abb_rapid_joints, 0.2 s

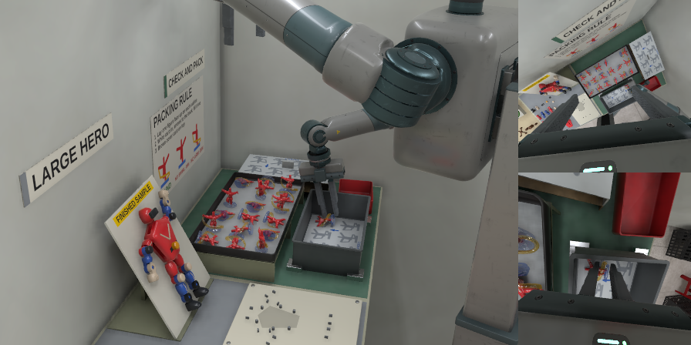R joints 36 44 -66 100 -122 93 120, 450 -299 38, -22 -9 -97, -91 -35 24, 25. L joints 111 0 -89 66 -71 99 -112, 629 -91 585, 0 0 -100, 0 -100 0, 128. Torso joints 911. Base. Camera -278 1175 907, 51 -75 -41, -82 -57 2
T_ROB_R: MoveAbsJ [36.3,43.7,-65.9,99.7,-122.4,92.5,119.8], vmax, fine, tool0;
T_ROB_R: g_MoveTo 25.0;
T_ROB_L: MoveAbsJ [111.1,-0.2,-88.8,65.7,-71.1,99.4,-112.2], vmax, fine, tool0;
T_ROB_L: g_MoveTo 128.0;
Set_torso [910.6];
Set_base [0.0,0.0,0.0];

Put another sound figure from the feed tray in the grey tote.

T_ROB_R: MoveAbsJ [37.3,44.4,-65.3,102.0,-121.2,94.5,120.9], vmax, fine, tool0;
